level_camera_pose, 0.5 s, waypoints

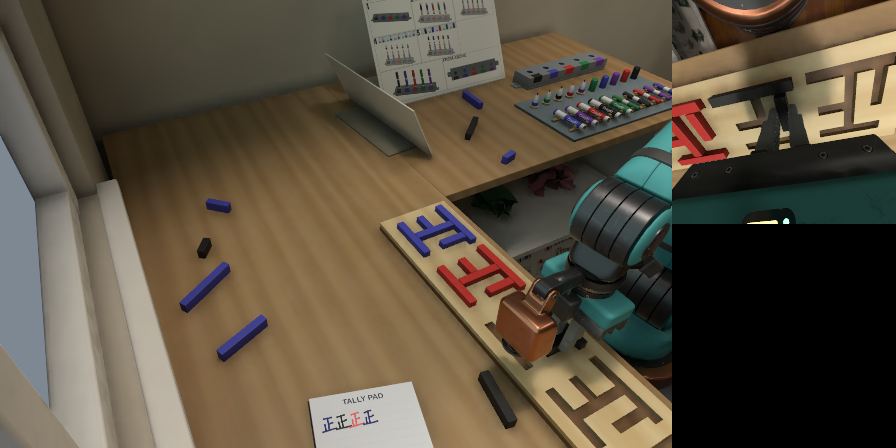R 325 599 433, 0 100 0, 45 0 -89, 13. Base. Camera 644, 0 66 75, 100 1 0
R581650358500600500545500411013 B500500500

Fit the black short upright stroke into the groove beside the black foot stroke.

R581653358500600500544500410000
